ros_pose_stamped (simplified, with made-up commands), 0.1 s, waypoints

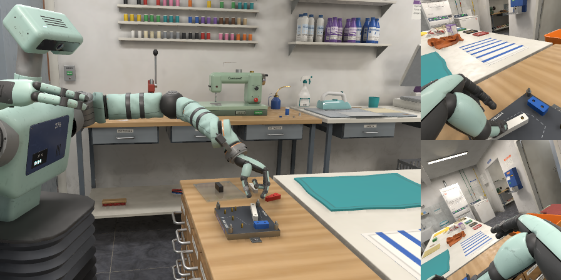R 350 -308 331, 54 78 -30, 84 -54 10, 81, tips 13 -10 103, 18 89 104, 3 90 105. L 677 11 66, 5 -60 -80, -100 -8 0, 12, tips 12 -22 104, 12 -56 105, 5 -37 61. Base. Camera 687 -917 411, -14 97 -22, 99 14 2
right_pose: {position: {x: 0.3497, y: -0.3085, z: 0.3313}, orientation: {x: -0.694, y: -0.411, z: -0.538, w: 0.247}}
right_gripper: {position: 0.0806}
right_thumb: {thumb_x: 0.0126, thumb_y: -0.0103, thumb_z: 0.1033}
right_index: {index_x: 0.0178, index_y: 0.0890, index_z: 0.1043}
right_middle: {middle_x: 0.0034, middle_y: 0.0896, middle_z: 0.1053}
left_pose: {position: {x: 0.6770, y: 0.0109, z: 0.0656}, orientation: {x: 0.698, y: -0.643, z: 0.232, w: 0.216}}
left_gripper: {position: 0.0117}
left_thumb: {thumb_x: 0.0124, thumb_y: -0.0221, thumb_z: 0.1043}
left_index: {index_x: 0.0125, index_y: -0.0562, index_z: 0.1052}
left_middle: {middle_x: 0.0055, middle_y: -0.0366, middle_z: 0.0614}
base: {forward: 0.0000, left: 0.0000, turn_left: 0.000}

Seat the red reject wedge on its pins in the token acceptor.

right_pose: {position: {x: 0.3502, y: -0.3089, z: 0.3309}, orientation: {x: -0.694, y: -0.411, z: -0.538, w: 0.246}}
left_pose: {position: {x: 0.6869, y: 0.0382, z: 0.0717}, orientation: {x: 0.665, y: -0.722, z: 0.128, w: 0.143}}
left_gripper: {position: 0.0157}
left_thumb: {thumb_x: 0.0125, thumb_y: -0.0188, thumb_z: 0.1043}
left_index: {index_x: 0.0122, index_y: -0.0595, index_z: 0.1051}
left_middle: {middle_x: 0.0054, middle_y: -0.0366, middle_z: 0.0621}
base: {forward: -0.0002, left: 0.0005, turn_left: 0.000}
